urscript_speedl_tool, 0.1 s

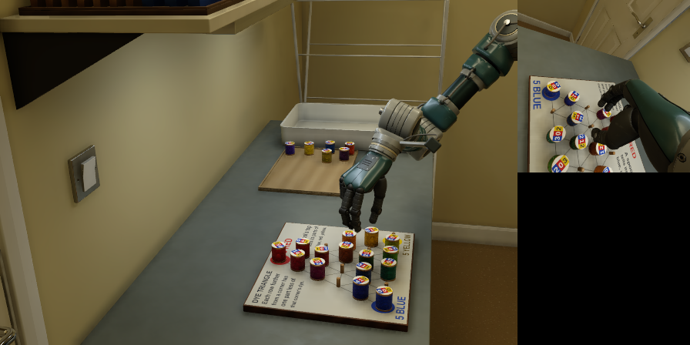R 196 562 1138, -4 100 -3, -79 -6 -61, 39, tips 14 20 124, 24 74 126, 6 74 126, -10 40 64, -22 40 58. Base. Camera 708, -1 37 93, 100 4 0

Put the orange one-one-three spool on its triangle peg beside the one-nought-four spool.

speedl(in_tool([-0.212, -0.092, -0.079, 0.02, -0.03, 0.43]), a=5)
rq_move(151)
set_thumb([0.000, 0.000, 0.000])
set_index([0.000, 0.000, 0.000])
set_middle([0.000, 0.000, 0.000])
set_ring([0.000, 0.000, 0.000])
set_little([-0.001, -0.013, 0.012])
set_base([0.000, 0.000, 0.00])
